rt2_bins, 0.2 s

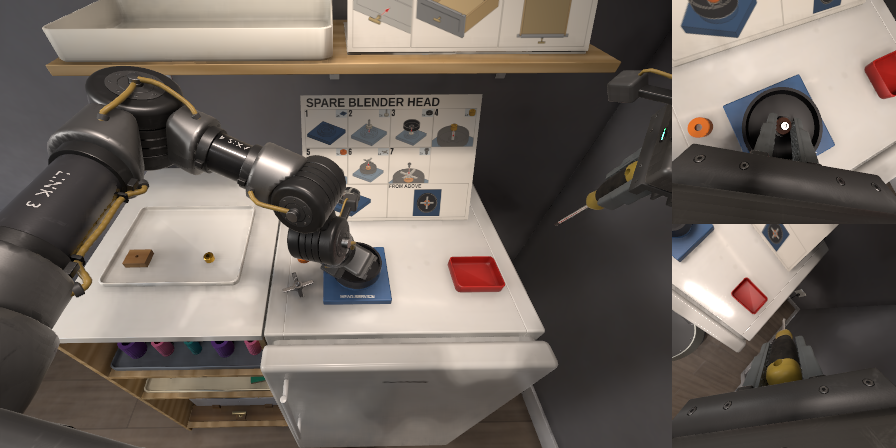R 526 -285 311, 42 -3 -91, 86 -31 41, 33. L 522 56 61, 49 -22 -84, -41 -91 0, 21. Base. Head 12 46. Camera 129 16 585, 67 14 -73, 21 -98 0

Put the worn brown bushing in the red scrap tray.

0 128 128 128 128 128 128 255 127 128 136 128 128 128 255 128 128 128 128 128
